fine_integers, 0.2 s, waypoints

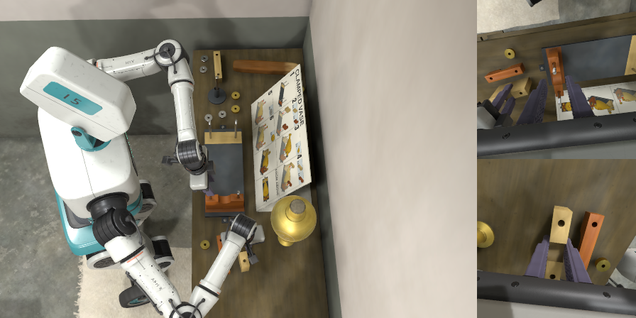R 387 -326 48, 0 1 -100, -99 13 0, 26. L 347 -135 195, 18 -6 -98, 30 95 0, 36. Base. Camera 199 -742 1769, 15 39 -91, 94 -34 2
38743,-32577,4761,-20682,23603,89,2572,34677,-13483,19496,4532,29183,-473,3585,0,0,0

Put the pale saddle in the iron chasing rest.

38741,-32576,5261,-20684,23601,73,18,34976,-12513,25636,4521,29211,-428,3585,-11,1,-1
